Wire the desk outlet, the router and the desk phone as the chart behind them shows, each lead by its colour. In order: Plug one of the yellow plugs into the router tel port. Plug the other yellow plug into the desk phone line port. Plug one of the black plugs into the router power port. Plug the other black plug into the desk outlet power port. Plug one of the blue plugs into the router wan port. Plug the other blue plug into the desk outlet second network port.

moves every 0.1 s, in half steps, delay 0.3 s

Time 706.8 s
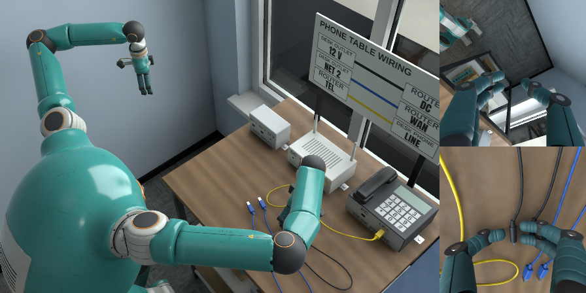C549 R537793423483597486425478438021t500481629i512518631m488518631e521722363 L418761552500600500494500600027t500523646i512478647m488478646e343703545

Rt500500501
R501500498
hold
hold
hold
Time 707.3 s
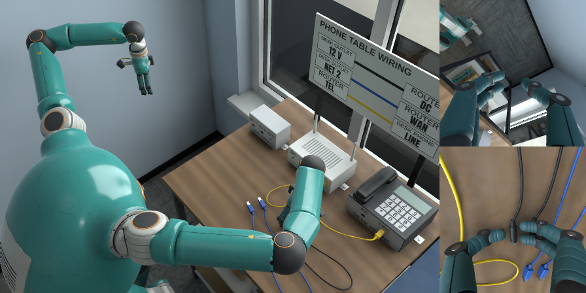C549 R537793423483597486425478438020t500481629i512518631m488518631e521722363 L418761552500600500494500600027t500523646i512478647m488478646e343703545

R505500503
R510500508
R512500511501500498500
R514500512503500495500
R511502509509500489500t500499500
R507504504514500483500
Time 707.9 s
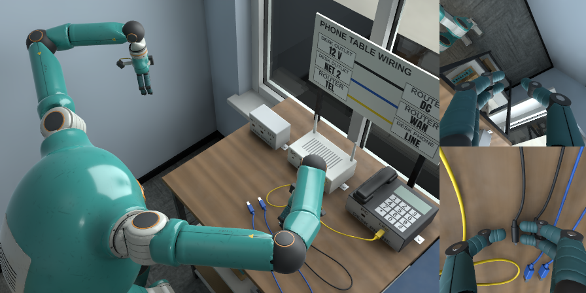C549 R539793424483597486425478438020t500481629i512518631m488518631e522722365 L418761552500600500494500600027t500523646i512478647m488478646e343703545

R502506501518500480500
R500508500518500480500
R500506500511500488500
hold
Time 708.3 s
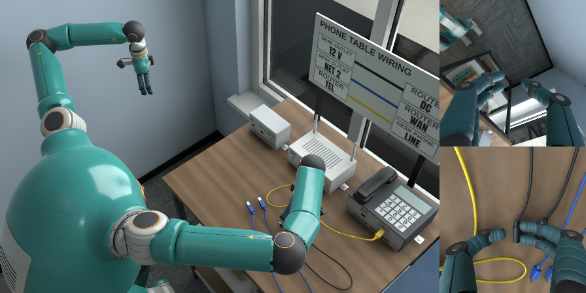C549 R541794426494600495423493437021t500481629i512518631m488518631e520721360 L418761552500600500494500600027t500523646i512478647m488478646e343703545

hold
R500504500500500500500
Rt500504500i500496500m500496500
Rt500505500i500495500m500495500
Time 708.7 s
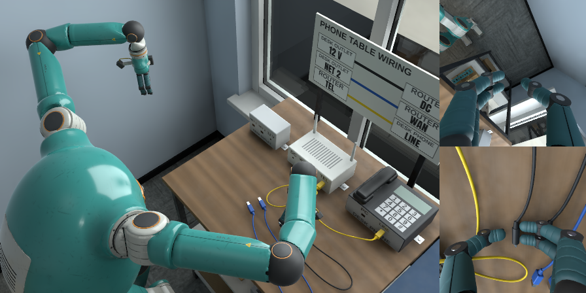C549 R541795426500600500423500436021t500481629i512518631m488518631e519721357 L418761552500600500494500600027t500523646i512478647m488478646e343703545

Ri500495500m500495500
Rt500504500i500495500m500495500
Ri500495500m500495500
Rt500503500m500495500
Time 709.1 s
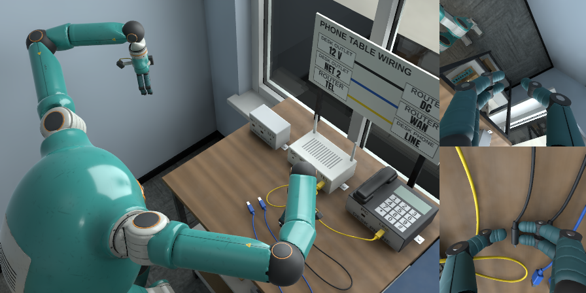C549 R541795426500600500423500436012t500485629i512514630m488514630e519721356 L418761552500600500494500600027t500523646i512478647m488478646e343703545

Rt500500499i500499500m500499500
Rt500506496i500496497m500496497
Rt500511493i500492495m500492495
Rt500512492i500491494m500491494
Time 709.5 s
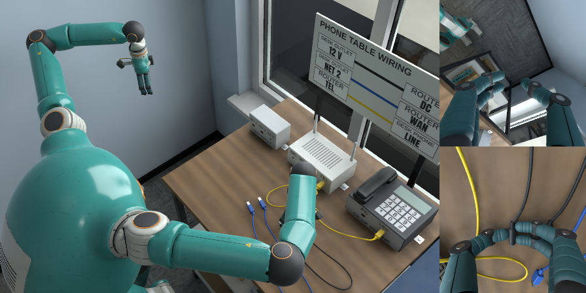C549 R541795426500600500423500436008t500486630i512511630m488511631e519720356 L418761552500600500494500600027t500523646i512478647m488478646e343703545

R500500500t500510494i500491496m500491496
R500494500500502500500t500507496i500493497m500493497
R499486502500506500500
R497476510500514500500
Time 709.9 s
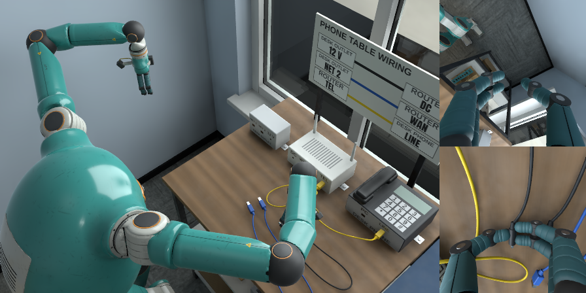C549 R541795426500600500423500436005t500488628i512511629m488510629e519721357 L418761552500600500494500600027t500523646i512478647m488478646e343703545

R493466517500524500500
R490458526500536500500
R485456535500546500500
R482456545499552502500e506484535
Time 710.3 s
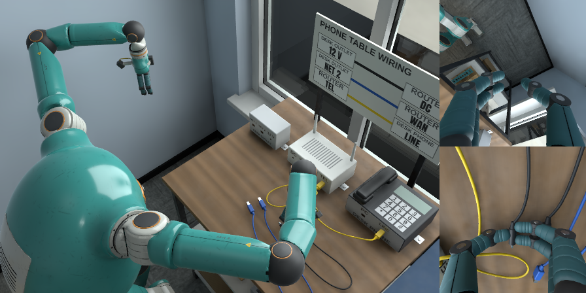C549 R540790428500600500416500445005t500488628i512511630m488510630e520719357 L418761552500600500494500600027t500523646i512478647m488478646e343703545

R480460548499554502500t500508496i500492496m500492496
R478466552500554500500t500509495i500491496m500491496
R479474555500554500500t500510494i500490495m500490495
R478482556500554500500t500511493
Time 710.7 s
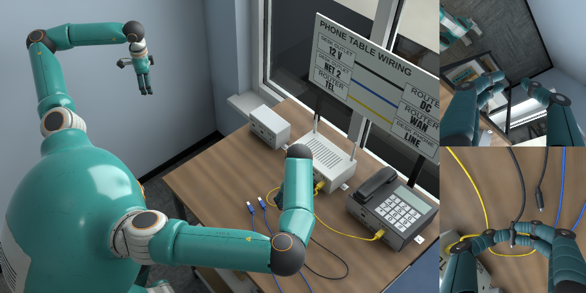C549 R537782436500600500403500474005t500488628i512511630m488510630e521716365 L418761552500600500494500600027t500523646i512478647m488478646e343703545

R476490560502554501500t500512493i500489494m500489494
R475496562502556501500e505496558
R478500561500556500500e501494560
R479508559500554500500
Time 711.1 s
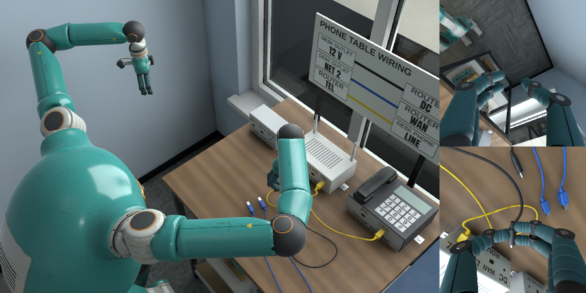C549 R532777449500600500402500520005t500488628i512510630m488510630e522716376 L418761552500600500494500600027t500523646i512478647m488478646e343703545

R484514557502554501500t500511494i500490495m500491495
R499522552502550501500t500508496i500492496m500493496
R510528547500546500500t500510495i500491496m500491496
R520532539500536500500t500509495i500492496m500492496
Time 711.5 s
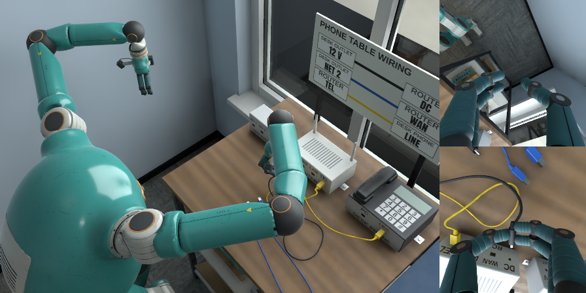C549 R527778462500600500418500558005t500488629i512510630m488509630e522717388 L418761552500600500494500600027t500523646i512478647m488478646e343703545

R524530527502524501500
R522524517502512501500
R515516511
R508508507
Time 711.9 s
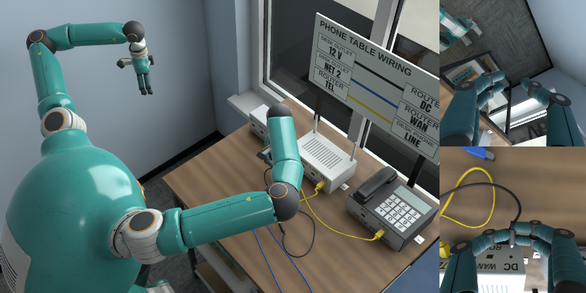C549 R531784471500600500437500578005t500488629i512510630m488510630e521721397 L418761552500600500494500600027t500523646i512478647m488478646e343703545

R501502503501500498500
hold
hold
R507498504500496500500
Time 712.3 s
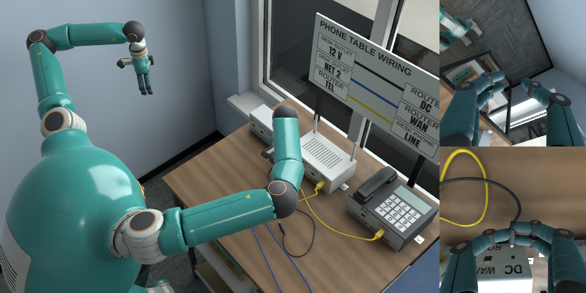C549 R533787472500600500438500579005t500488629i512510630m488510630e521722399 L418761552500600500494500600027t500523646i512478647m488478646e343703545

R512498507500492500500
R513498510500490500500
R514498508500490500500
R509498505
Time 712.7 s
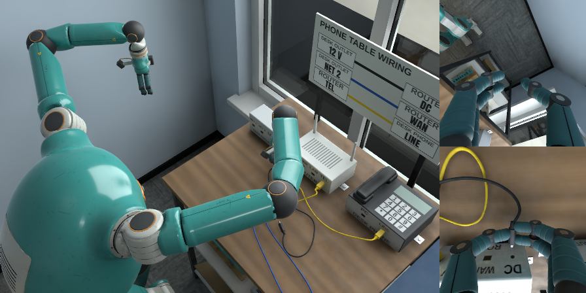C549 R534786473500600500436500577005t500488629i512510630m488510630e521722400 L418761552500600500494500600027t500523646i512478647m488478646e343703545

hold
hold
hold
R503500502
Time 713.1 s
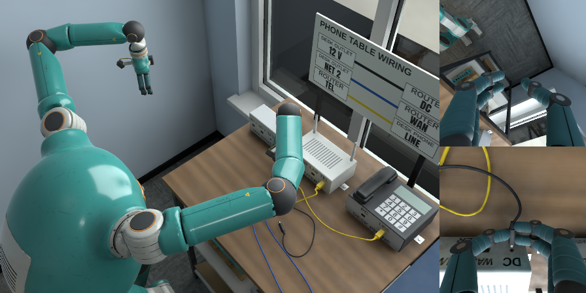C549 R536786474500600500433500574005t500488629i512510630m488510630e521723401 L418761552500600500494500600027t500523646i512478647m488478646e343703545

R506500506
R508500507
R508500507
R508498507
R508498507
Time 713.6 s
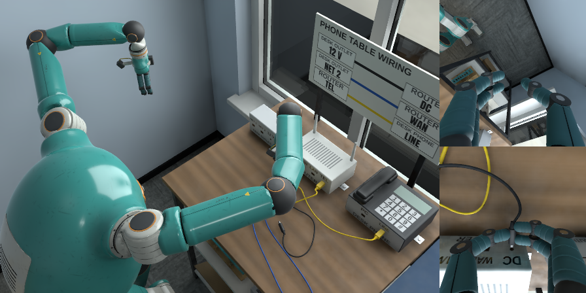C549 R537786475500600500433500574005t500488629i512510630m488510630e520723403 L418761552500600500494500600027t500523646i512478647m488478646e343703545

Ri500491495e498494508
Rt500511494i500490494m500491494
Rt500512493i500489493m500490494
Rm500489493
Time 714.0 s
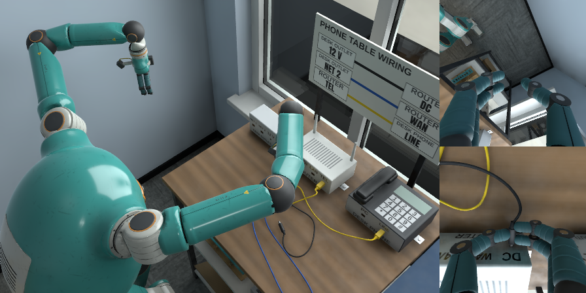C549 R538786476500600500433500574005t500488629i512510630m488509630e520723404 L418761552500600500494500600027t500523646i512478647m488478646e343703545

hold
Rt500513492i500488493
R508500507502498497500t500514491i500487492m500488493
R513502510504496493500
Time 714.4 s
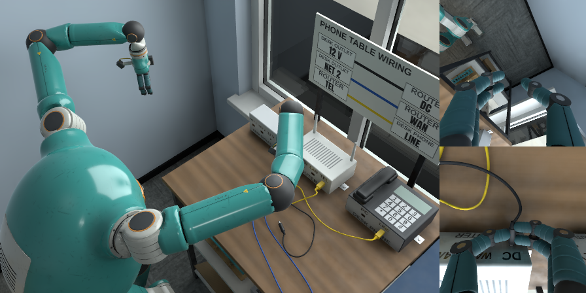C549 R538786476500600500433500574004t500488629i512510630m488509630e520722404 L418761552500600500494500600027t500523646i512478647m488478646e343703545

R515502511507496492500
R516500511506498494500
R515500511
hold
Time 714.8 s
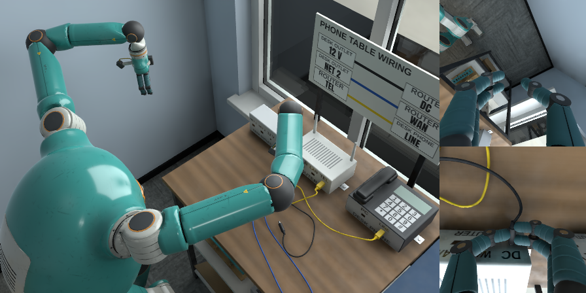C549 R539786477503600502431501573004t500488629i512510630m488509630e520722403 L418761552500600500494500600027t500523646i512478647m488478646e343703545

R510500508504500497500
hold
hold
R503500502500500500500
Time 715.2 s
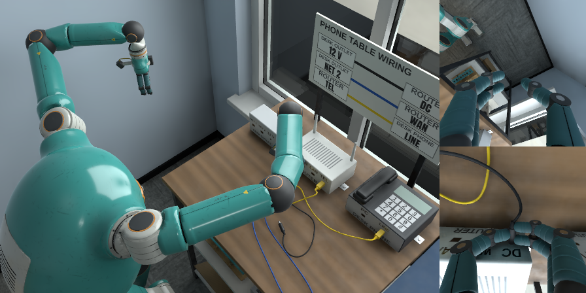C549 R540786477505600504431501572004t500488629i512510630m488509630e520722403 L418761552500600500494500600027t500523646i512478647m488478646e343703545

R497500496
R495500497
R497500498t500513492i500488493m500489493
Rt500514491i500488494
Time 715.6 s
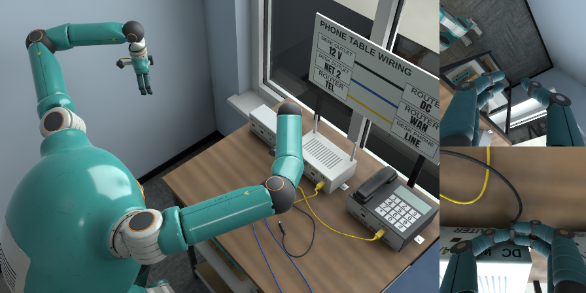C549 R540786477505600504431501572004t500488629i512510630m488509630e520722402 L418761552500600500494500600027t500523646i512478647m488478646e343703545

Rt500516490i500487493m500487493
Rt500515490m500488493
R498500499t500510493i500492495m500493495
R500500500t500499499i500502499m500503499
R498496499t500491501i500509500m500510500
R495490497t500490501i500510500m500511500
R487478490500496500500t500491501i500509501
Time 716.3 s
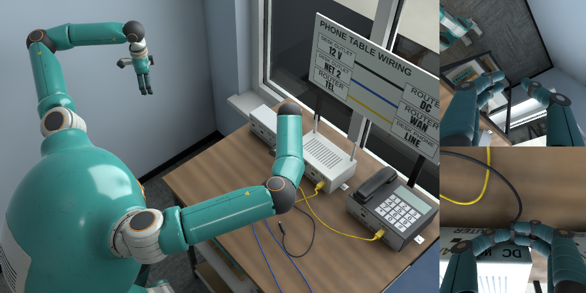C549 R540786477505600504431501572004t500488629i512510630m488509630e520722402 L418761552500600500494500600027t500523646i512478647m488478646e343703545

R478470481500488500500t500497500i500504501
R471464466500478500500m500501500
R467462447497470501500e507472447
R471468429497460501500e507472430
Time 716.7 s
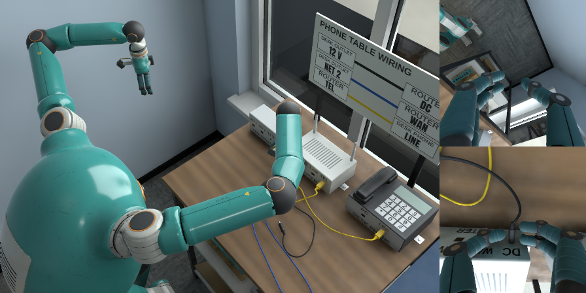C549 R537782475505600504428501569025t500478630i512520631m488520630e521720399 L418761552500600500494500600027t500523646i512478647m488478646e343703545

R475480413496452503500
R485500400495450502500
R493512393495448502500
R497522391496446503500
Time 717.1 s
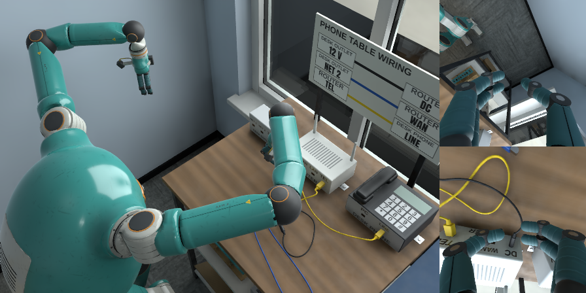C549 R531776463504600504413501550025t500479630i512520631m488520630e522715384 L418761552500600500494500600027t500523646i512478647m488478646e343703545

R497528391496446503500
R497534398496450500500
R497536407496456500500
R498536426497464501500
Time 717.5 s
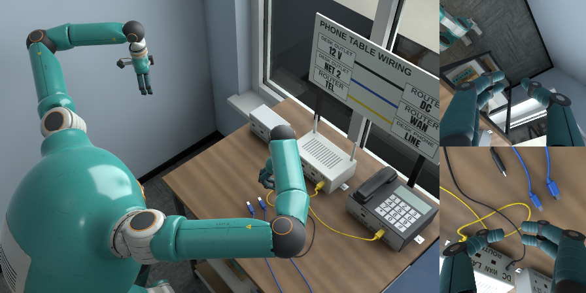C549 R529779439501600502401501512024t500479630i512520631m488520630e520715361 L418761552500600500494500600027t500523646i512478647m488478646e343703545

R497534443499474502500
R498526462499484502500
R501518478497492501500
R500510491
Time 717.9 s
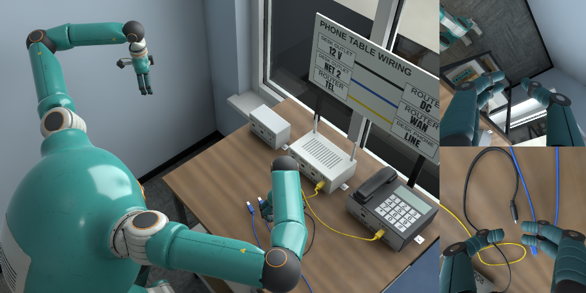C549 R528786421501600501402501482024t500479630i512520631m488520630e515715347 L418761552500600500494500600027t500523646i512478647m488478646e343703545

hold
hold
R501500498499500502500t500501500
R504502497498498512500t500504498i500497498m500498499e504498509
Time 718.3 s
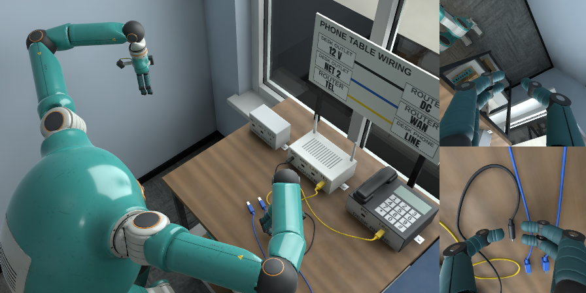C549 R528790416500600500403500476024t500479630i512520631m488520630e514715345 L418761552500600500494500600027t500523646i512478647m488478646e343703545

R505506496494496524500t500502500i500498500m500498500
R506508497493494528500t500504498i500496498m500497499
R505510496494494527500t500507497i500494498m500494498
R503508499496496516500t500499500i500500501m500500501
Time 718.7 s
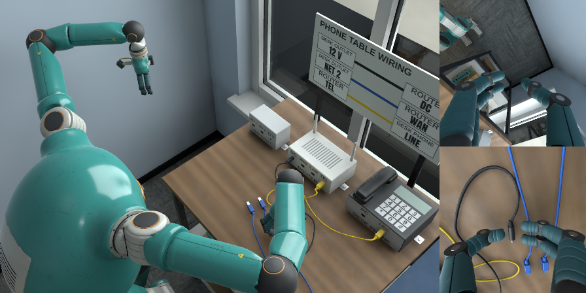C549 R528790416491600497404491475021t500481629i512518630m488519630e515715347 L418761552500600500494500600027t500523646i512478647m488478646e343703545

R500508504t500497502i500502501m500501501
R499508506
R499510506
R498508503
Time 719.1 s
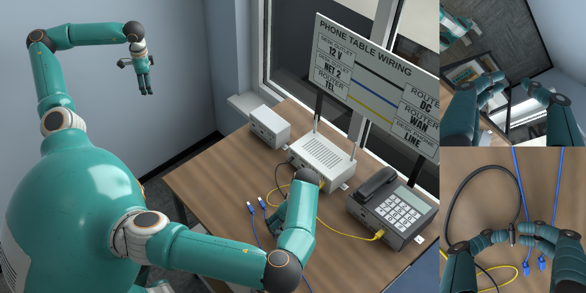C549 R529792416478597494406478473017t500483628i512516630m488517630e517718351 L418761552500600500494500600027t500523646i512478647m488478646e343703545

R498506503
R498506503
R500508504
R500500500
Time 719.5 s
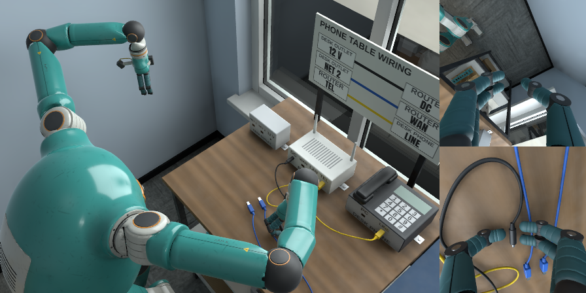C549 R528793417479598494406478473020t500481629i512518630m488518630e518719352 L418761552500600500494500600027t500523646i512478647m488478646e343703545

hold
hold
hold
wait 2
R506500501
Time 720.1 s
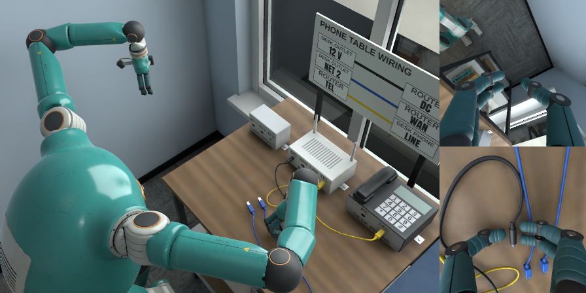C549 R528793417479598494406478473020t500481629i512518630m488518630e518719352 L418761552500600500494500600027t500523646i512478647m488478646e343703545

R512500502t500499501
R516500504
R516500504500500496500
R511502504503500486500
R508506502508500477500
R504508500508500473500
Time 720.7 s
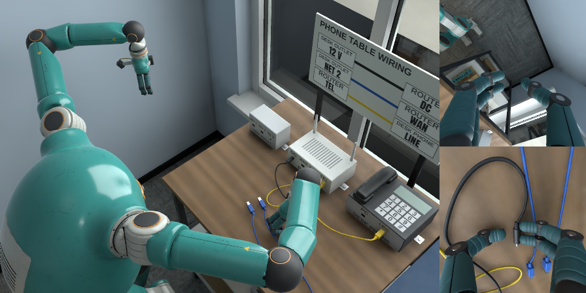C549 R531793418480598494406479473020t500481630i512518630m488518630e518719353 L418761552500600500494500600027t500523646i512478647m488478646e343703545

R501508498507502474500
hold
R500504500502500497500
hold
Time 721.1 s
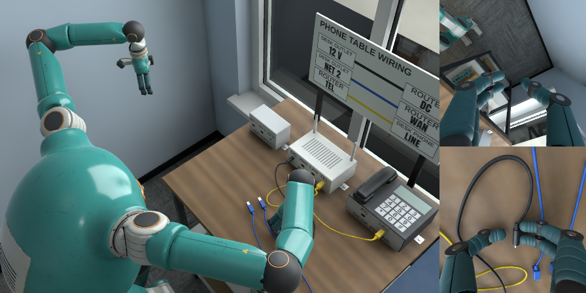C549 R533795418498600499404498472020t500481629i512518630m488518630e516718349 L418761552500600500494500600027t500523646i512478647m488478646e343703545

Ri500500501
Rt500503501i500497501m500496501
Rt500504500i500496500m500495500
Rt500505500i500495500
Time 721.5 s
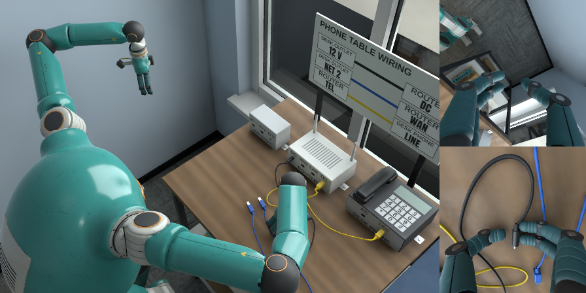C549 R533795418500600500404500472020t500481629i512518630m488518630e516717348 L418761552500600500494500600027t500523646i512478647m488478646e343703545

Rt500504500i500495500m500495500
Ri500496500m500495500
Rt500503500i500496500
Rt500498500i500496500m500501500
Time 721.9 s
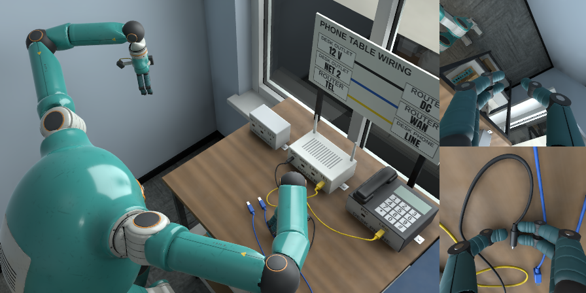C549 R533795418500600500404500472012t500485629i512514630m488514630e516717348 L418761552500600500494500600027t500523646i512478647m488478646e343703545

Ri500495500m500501500
hold
Ri500495500
Rt500506498i500498499m500496499
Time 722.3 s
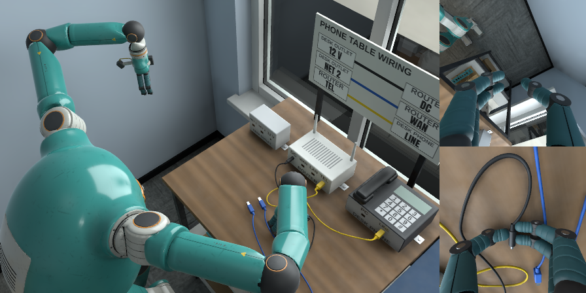C549 R533795418500600500404500472009t500485629i512510630m488512630e516717348 L418761552500600500494500600027t500523646i512478647m488478646e343703545

Rt500511494i500494496m500492496
R500502500t500515491i500491494m500489494
R500496500t500514492m500489494
R500486504500504500500
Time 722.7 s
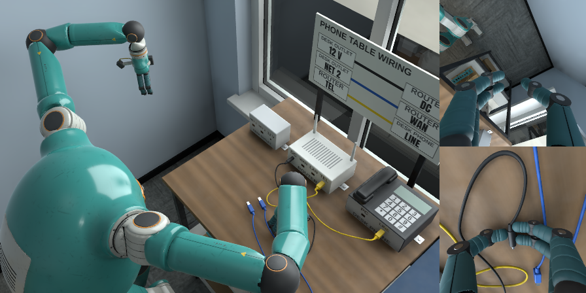C549 R533795418500600500404500472006t500486629i512508630m488511630e516718348 L418761552500600500494500600027t500523646i512478647m488478646e343703545

R497466514500512500500i500490495
R489450528500518500500
R481440547500528500500
R476436564500536500500
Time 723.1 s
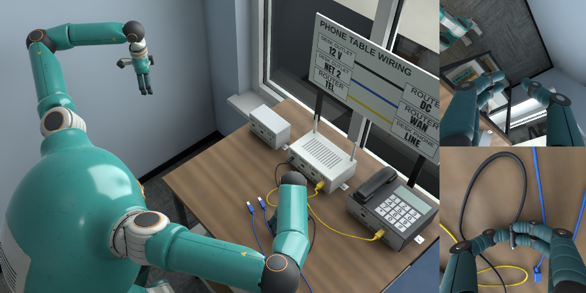C549 R533793419500600500403500475004t500488628i512508630m488511630e516717348 L418761552500600500494500600027t500523646i512478647m488478646e343703545

R470444582499542502500e521486573
R464456597499546502500
R458470612499550502500
R454482619500550500500
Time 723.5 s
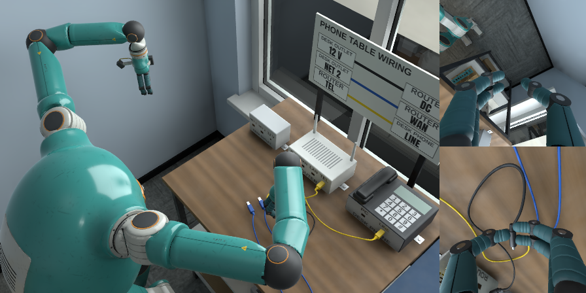C549 R528780430500600500400500497004t500488628i512508630m488511630e519714359 L418761552500600500494500600027t500523646i512478647m488478646e343703545

R454492623500552500500
R454498623500552500500e493502627
R456508620500550500500e483500621
R463516615502548501500
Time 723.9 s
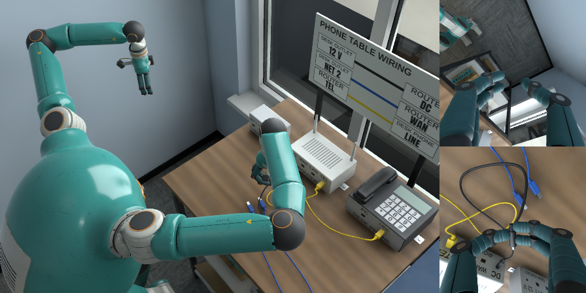C549 R518774458500600500408500538004t500488628i512508630m488511630e522715384 L418761552500600500494500600027t500523646i512478647m488478646e343703545

R481528599502544501500
R499536580501538498500
R514542556501526498500
R522542538503516499500
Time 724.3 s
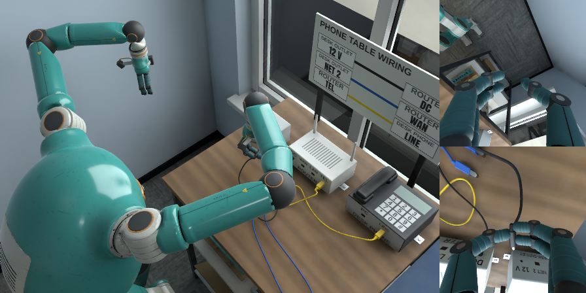C549 R511777483499600499427500568004t500488628i512508630m488511630e517717409 L418761552500600500494500600027t500523646i512478647m488478646e343703545

R522532522
R515518511
R507510504
R502504501500500500500
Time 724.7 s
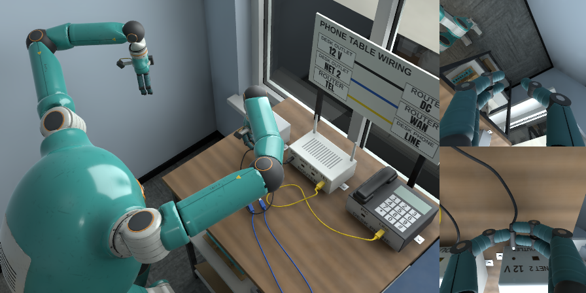C549 R515785492500600499438500578004t500488628i512508630m488511630e514722418 L418761552500600500494500600027t500523646i512478647m488478646e343703545

hold
hold
hold
hold
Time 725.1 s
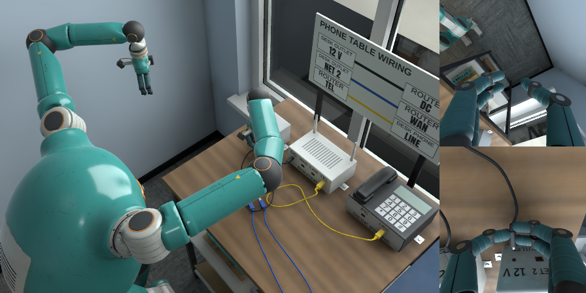C549 R516787493500600500438500578004t500488628i512508630m488511630e514723419 L418761552500600500494500600027t500523646i512478647m488478646e343703545

hold
R506498506500502500500
R512496511500506500500
R514496512500506500500
R514498512500504500500
hold
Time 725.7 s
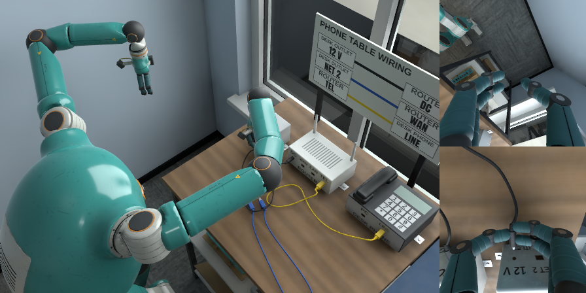C549 R517786494500600500439500579004t500488628i512508630m488511630e513723420 L418761552500600500494500600027t500523646i512478647m488478646e343703545

R503500504500502500500
hold
hold
R504500500
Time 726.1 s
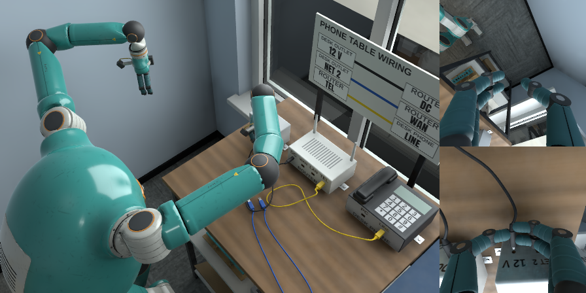C549 R519786495500600500441500581004t500488628i512508630m488511630e512723422 L418761552500600500494500600027t500523646i512478647m488478646e343703545

R507502504
R508502507
R508500507
R508500507
